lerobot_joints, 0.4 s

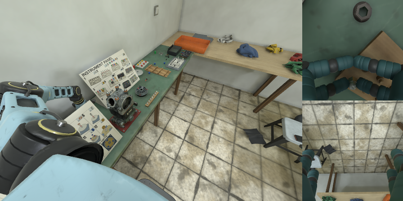R joints -13 92 31 128 90 -87 -51, 419 -339 1138, 34 0 -94, 0 100 0, 112, tips 19 -66 131, 19 66 131, -19 66 131, -19 -66 131. L joints 28 84 -76 57 115 -48 8, 277 671 795, 0 0 -100, -71 -71 -1, 0, tips 19 7 108, 19 -6 108, -19 -12 109, -19 13 108. Torso joints 767. Base. Head 31 49. Camera 119 42 1465, 56 34 -75, 52 -85 0
{"right_j1.pos": -13.3, "right_j2.pos": 91.6, "right_j3.pos": 31.0, "right_j4.pos": 128.1, "right_j5.pos": 89.8, "right_j6.pos": -87.4, "right_j7.pos": -51.0, "right_grip.pos": 100, "right_thumb_x.pos": 18.6, "right_thumb_y.pos": -66.0, "right_thumb_z.pos": 131.1, "right_index_x.pos": 18.6, "right_index_y.pos": 66.0, "right_index_z.pos": 131.1, "right_middle_x.pos": -18.6, "right_middle_y.pos": 66.0, "right_middle_z.pos": 131.1, "right_ring_x.pos": -18.6, "right_ring_y.pos": -66.0, "right_ring_z.pos": 131.1, "left_j1.pos": 28.4, "left_j2.pos": 83.7, "left_j3.pos": -75.7, "left_j4.pos": 56.9, "left_j5.pos": 115.0, "left_j6.pos": -48.1, "left_j7.pos": 7.7, "left_grip.pos": 0, "left_thumb_x.pos": 18.5, "left_thumb_y.pos": 6.7, "left_thumb_z.pos": 108.3, "left_index_x.pos": 18.6, "left_index_y.pos": -5.7, "left_index_z.pos": 108.1, "left_middle_x.pos": -18.6, "left_middle_y.pos": -12.2, "left_middle_z.pos": 108.6, "left_ring_x.pos": -18.6, "left_ring_y.pos": 12.8, "left_ring_z.pos": 108.4, "t1.pos": 767.4, "forward.pos": 0.0, "left.pos": 0.0, "turn_left.pos": 0.0, "pan.pos": 31.4, "tilt.pos": 48.7}

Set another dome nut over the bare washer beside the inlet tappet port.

{"right_j1.pos": -13.3, "right_j2.pos": 91.5, "right_j3.pos": 31.0, "right_j4.pos": 128.1, "right_j5.pos": 89.8, "right_j6.pos": -87.4, "right_j7.pos": -51.0, "right_grip.pos": 100, "right_thumb_x.pos": 18.6, "right_thumb_y.pos": -65.8, "right_thumb_z.pos": 131.2, "right_index_x.pos": 18.6, "right_index_y.pos": 65.7, "right_index_z.pos": 131.2, "right_middle_x.pos": -18.6, "right_middle_y.pos": 65.7, "right_middle_z.pos": 131.2, "right_ring_x.pos": -18.6, "right_ring_y.pos": -65.7, "right_ring_z.pos": 131.2, "left_j1.pos": 31.2, "left_j2.pos": 97.6, "left_j3.pos": -71.5, "left_j4.pos": 77.0, "left_j5.pos": 109.0, "left_j6.pos": -52.7, "left_j7.pos": 39.8, "left_grip.pos": 0, "left_thumb_x.pos": 18.5, "left_thumb_y.pos": 5.7, "left_thumb_z.pos": 107.4, "left_index_x.pos": 18.6, "left_index_y.pos": -4.7, "left_index_z.pos": 107.1, "left_middle_x.pos": -18.6, "left_middle_y.pos": -9.2, "left_middle_z.pos": 107.6, "left_ring_x.pos": -18.6, "left_ring_y.pos": 9.8, "left_ring_z.pos": 107.5, "t1.pos": 767.4, "forward.pos": 0.0, "left.pos": 0.0, "turn_left.pos": 0.0, "pan.pos": 31.4, "tilt.pos": 48.7}
